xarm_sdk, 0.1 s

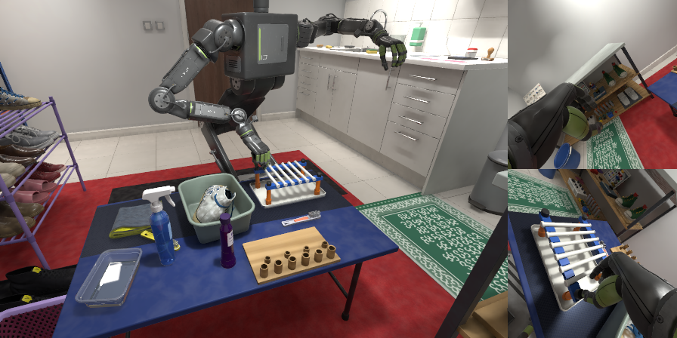R 214 -156 126, 0 0 -100, 96 29 0, 14, tips 16 26 125, 15 68 126, 7 43 74, -10 41 66, -21 39 60. L 394 412 501, 36 -14 -92, -85 35 -39, 30, tips 15 -24 124, 21 -69 126, 4 -70 125, -13 -71 121, -27 -72 110. Base. Camera 980 -777 631, -70 54 -47, 61 79 0
right.set_servo_cartesian([213.7, -155.6, 126.0, -179.9, -0.3, 107.1])
right.set_gripper_position(127)
right.move_thumb(16.5, 26.4, 124.5)
right.move_index(15.2, 68.3, 125.5)
right.move_middle(6.6, 43.1, 73.9)
right.move_ring(-9.6, 40.6, 65.9)
right.move_little(-21.0, 39.4, 59.6)
left.set_servo_cartesian([393.7, 411.7, 500.8, -157.2, 0.5, -111.9])
left.set_gripper_position(269)
left.move_thumb(15.3, -24.4, 124.2)
left.move_index(21.0, -69.5, 125.6)
left.move_middle(4.0, -70.1, 125.5)
left.move_ring(-12.6, -70.7, 121.3)
left.move_little(-27.3, -72.3, 109.5)
base.move(0.0, 0.0, 0.0)

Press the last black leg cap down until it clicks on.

right.set_servo_cartesian([209.8, -159.1, 138.7, -180.1, 0.4, 107.1])
right.set_gripper_position(269)
right.move_thumb(12.7, 11.0, 126.1)
right.move_index(14.8, 68.5, 125.5)
right.move_middle(6.5, 43.2, 74.1)
right.move_little(-20.8, 39.4, 59.7)
left.set_servo_cartesian([393.6, 411.3, 501.2, -157.2, 0.5, -112.0])
left.set_gripper_position(271)
left.move_thumb(15.4, -24.2, 124.3)
left.move_index(21.0, -69.7, 125.6)
left.move_middle(4.0, -70.2, 125.5)
left.move_little(-27.4, -72.4, 109.5)
base.move(0.1, 0.0, 0.0)
